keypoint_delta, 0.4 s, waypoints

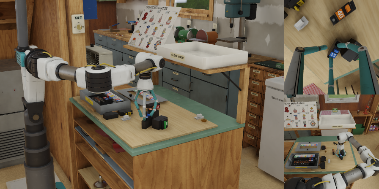R 9 622 1616, 0 100 1, 83 1 -56, 41, tips 0 -23 198, 27 12 199, -26 12 199. Base. Camera 1558, 0 30 95, 100 1 0

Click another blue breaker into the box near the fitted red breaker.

R501465500517501487483500510t500505498i486495497m513495497 B500500500
